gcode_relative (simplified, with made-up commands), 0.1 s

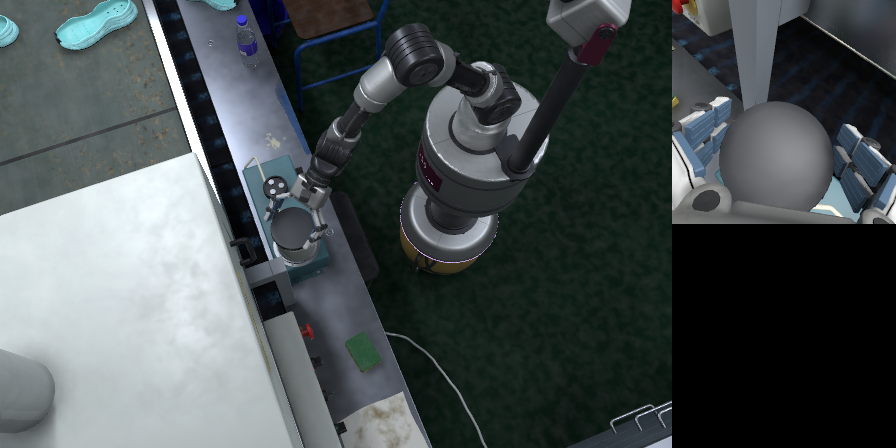R 615 96 262, 65 41 -64, 53 -85 1, 116. Camera 686 672 1726, -12 -35 -93, -93 35 -1

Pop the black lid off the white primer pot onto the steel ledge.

G91 G1 X0.0 Y0.3 Z0.3 A0.0 B0.0 C0.0 S106.6
